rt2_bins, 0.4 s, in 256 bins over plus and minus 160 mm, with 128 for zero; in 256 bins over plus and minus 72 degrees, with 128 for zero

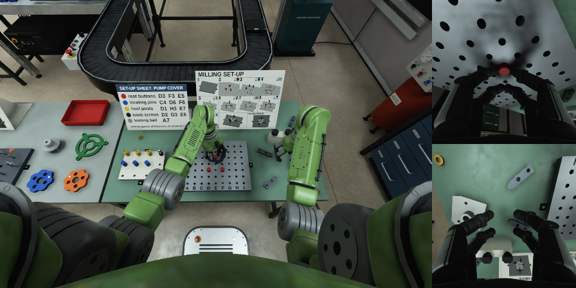R 438 -300 121, 0 0 -100, 0 100 0, 34, tips 18 -25 146, 18 25 147, -18 25 147, -18 -25 147. L 464 -9 41, -26 -22 -94, 65 -76 0, 16, tips 18 16 146, 18 -16 146, -18 -5 146, -18 8 146. Base. Head 0 60. Camera 100 -1 810, 50 0 -87, 0 -100 0

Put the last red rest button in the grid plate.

0 128 128 128 128 128 128 186 128 128 128 128 128 128 128 128 128 128 128 128 128 128 128 128 128 128 199 128 134 128 128 121 128 128 120 129 128 136 129 128 128 128 128 128
